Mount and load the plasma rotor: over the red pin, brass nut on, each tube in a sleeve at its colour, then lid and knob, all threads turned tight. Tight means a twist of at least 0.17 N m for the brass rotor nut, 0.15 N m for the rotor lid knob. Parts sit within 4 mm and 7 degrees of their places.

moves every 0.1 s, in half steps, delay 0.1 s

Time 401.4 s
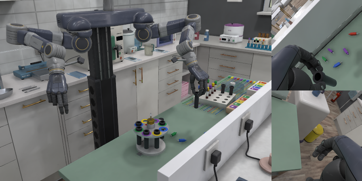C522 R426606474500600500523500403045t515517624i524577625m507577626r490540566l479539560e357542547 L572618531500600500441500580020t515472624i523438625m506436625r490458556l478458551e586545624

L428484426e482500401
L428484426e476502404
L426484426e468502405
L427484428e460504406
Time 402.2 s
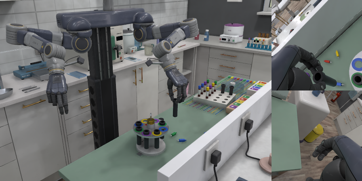C522 R426606474500600500523500403045t515517624i524577625m507577626r490540566l479539560e357542547 L540611497500600500440500580020t515472624i523438625m506436625r490458556l478458551e569545583

L438496437e440510437
L449508450
L470520471
L489528491
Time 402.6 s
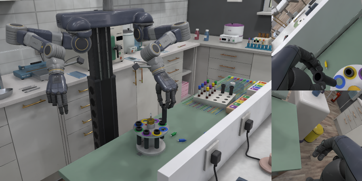C522 R426606474500600500523500403045t515517624i524577625m507577626r490540566l479539560e357542547 L528613485500600501441499580020t515472624i523438625m506436625r490458556l478458551e558549571

L500520502
hold
L500498504
hold
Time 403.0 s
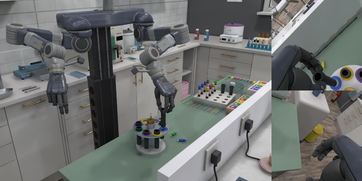C522 R426606474500600500523500403045t515517624i524577625m507577626r490540566l479539560e357542547 L528615485500600500441500580020t515472624i523438625m506436625r490458556l478458551e557550571

L498500502t500489497r500499500
L500510500
L502524500
L502536502
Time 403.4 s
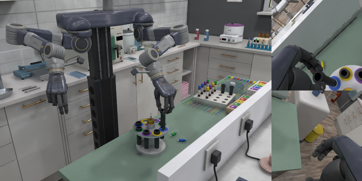C522 R426606474500600500523500403045t515517624i524577625m507577626r490540566l479539560e357542547 L528618484500600500441500580020t514472624i523438625m506436625r490457556l478458551e557552571

L500544504e496516497
L501556506
L501564506
L501556506
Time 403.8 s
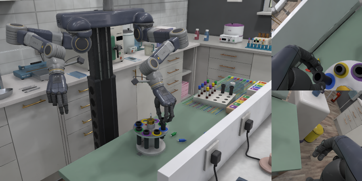C522 R426606474500600500523500403045t515517624i524577625m507577626r490540566l479539560e357542547 L528631485500600500441500580020t514472624i523438625m506436625r490457556l478458551e556558570

L500538504t501492498i500504499m500504498
L500520504t500497500i500501500m500501500
L500506504t500501500i500499500m500499500
Lt500502500i500498500m500498500
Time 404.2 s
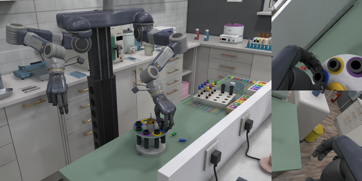C522 R426606474500600500523500403045t515517624i524577625m507577626r490540566l479539560e357542547 L529637485500600500441500580022t514473625i524437626m507435626r490457556l478458551e556562569

Lt500503500i500497500m500497500
Lt500504500i500496500m500496500
Li500494500m500495500r500502504l500502504
Lt501502500r500501504l500501503
